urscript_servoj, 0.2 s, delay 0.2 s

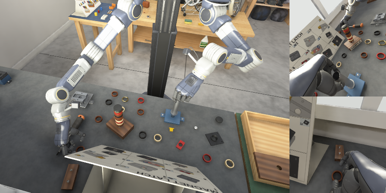R joints 44 58 -49 39 72 -50 -3, 683 -375 30, 13 49 -86, 97 -25 0, 26, tips 17 19 106, 17 75 107, 6 43 74, -10 40 66, -22 39 60. L joints 38 65 -73 103 63 -73 14, 481 41 153, -4 -7 -100, -71 70 -2, 12, tips 16 -28 124, 15 -65 126, 7 -45 63, -10 -43 56, -22 -42 51. Torso joints 606. Base. Camera 953 -118 703, -65 1 -76, -4 100 5
servoj([0.7647, 1.0101, -0.8480, 0.6809, 1.2636, -0.8811, -0.0610]) # right
rq_move(187) # right
set_thumb([0.017, 0.019, 0.106]) # right
set_index([0.017, 0.075, 0.107]) # right
set_middle([0.006, 0.043, 0.074]) # right
set_ring([-0.010, 0.040, 0.066]) # right
set_little([-0.022, 0.039, 0.060]) # right
servoj([0.6559, 1.1374, -1.2721, 1.7951, 1.1061, -1.2683, 0.2481]) # left
rq_move(224) # left
set_thumb([0.016, -0.028, 0.124]) # left
set_index([0.015, -0.065, 0.126]) # left
set_middle([0.007, -0.045, 0.063]) # left
set_ring([-0.010, -0.043, 0.056]) # left
set_little([-0.022, -0.042, 0.051]) # left
set_torso([0.606])
set_base([0.000, 0.000, 0.0000])

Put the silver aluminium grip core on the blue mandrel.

servoj([0.7654, 1.0106, -0.8484, 0.6831, 1.2627, -0.8824, -0.0585]) # right
rq_move(186) # right
set_thumb([0.017, 0.018, 0.106]) # right
set_index([0.017, 0.074, 0.107]) # right
set_middle([0.006, 0.043, 0.075]) # right
set_little([-0.021, 0.039, 0.060]) # right
servoj([0.6767, 1.0752, -1.3276, 1.7852, 1.0488, -1.2178, 0.2237]) # left
rq_move(220) # left
set_thumb([0.016, -0.026, 0.124]) # left
set_index([0.015, -0.066, 0.125]) # left
set_ring([-0.010, -0.043, 0.055]) # left
set_little([-0.021, -0.041, 0.051]) # left
set_torso([0.605])
set_base([0.000, 0.000, -0.0002])
